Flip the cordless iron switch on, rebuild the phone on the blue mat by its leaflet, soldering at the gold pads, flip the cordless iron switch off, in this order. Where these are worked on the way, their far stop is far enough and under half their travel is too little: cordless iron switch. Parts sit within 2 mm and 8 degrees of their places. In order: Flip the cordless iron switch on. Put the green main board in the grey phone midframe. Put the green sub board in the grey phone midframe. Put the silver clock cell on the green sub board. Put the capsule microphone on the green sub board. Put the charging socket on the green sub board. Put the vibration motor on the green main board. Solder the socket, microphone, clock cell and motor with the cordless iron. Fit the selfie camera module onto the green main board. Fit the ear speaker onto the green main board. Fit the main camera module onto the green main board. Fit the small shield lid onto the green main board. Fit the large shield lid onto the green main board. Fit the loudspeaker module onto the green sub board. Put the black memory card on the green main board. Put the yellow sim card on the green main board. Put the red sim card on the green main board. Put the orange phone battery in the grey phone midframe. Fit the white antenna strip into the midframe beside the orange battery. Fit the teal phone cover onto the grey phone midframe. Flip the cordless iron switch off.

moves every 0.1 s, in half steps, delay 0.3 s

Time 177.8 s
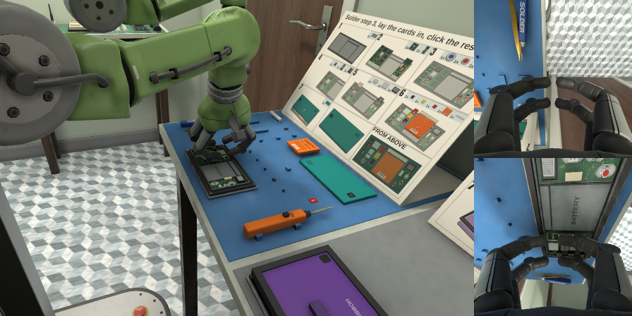C531 R494583390498595531408510463013t519485630i518515630m482515630r482485630e452518307 L496566450500600500462500592006t519511630i518489630m482489631r482511630e432518410

hold
hold
R502492499
R508484494t500497500i500503500m500503500r500497500
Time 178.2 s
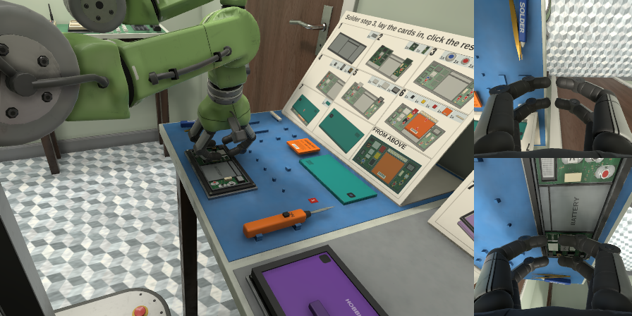C531 R494583390498595531408510463013t519485630i518515630m482515630r482485630e452518307 L496566450501600500462500592006t519511630i518489630m482489631r482511630e432518410

R525486480499500502500
R543492467497502503500i500502500
R566496455495502503500
R581496447493502504500
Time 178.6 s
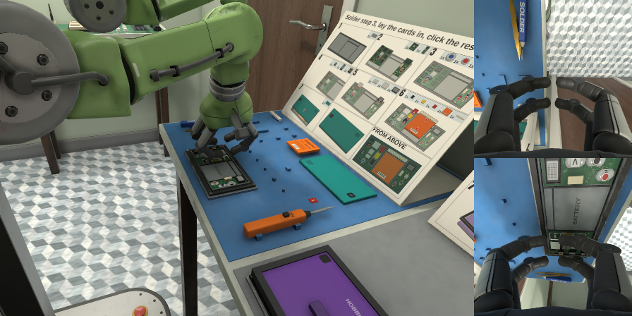C531 R495581389498595531408510463016t519484630i518516631m482516630r482484630e452518307 L496566450501600500462500592006t519511630i518489630m482489631r482511630e432518410

R586498442493504504500
R587498440493504504500
R587500438493504504500
R584498442493504504500
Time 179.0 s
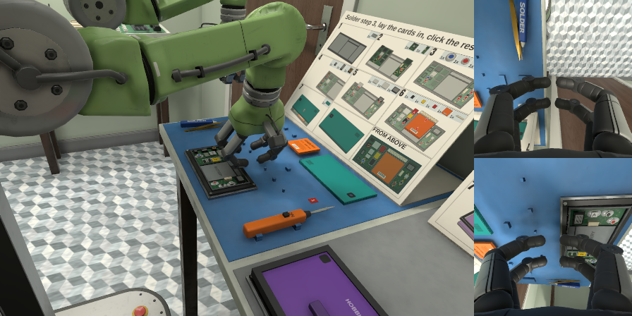C531 R510580379496596528407506464019t519482630i518517631m482518630r482483630e454517310 L496566450501600500462500592006t519511630i518489630m482489631r482511630e432518410

R574500449493504502500
R558500461493502502500
R535506475
R516510488
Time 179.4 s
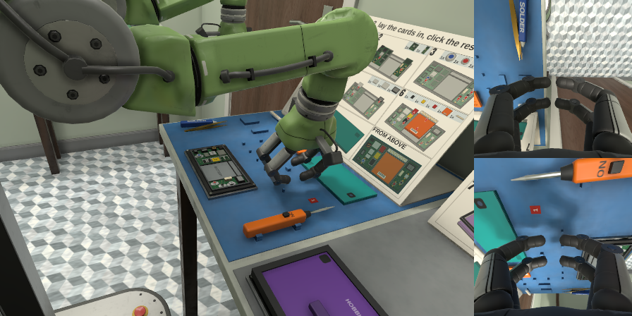C531 R528580367493597524406501467019t519482630i518517631m482518630r482483630e463516315 L496566450501600500462500592006t519511630i518489630m482489631r482511630e432518410

R504508495
hold
hold
hold
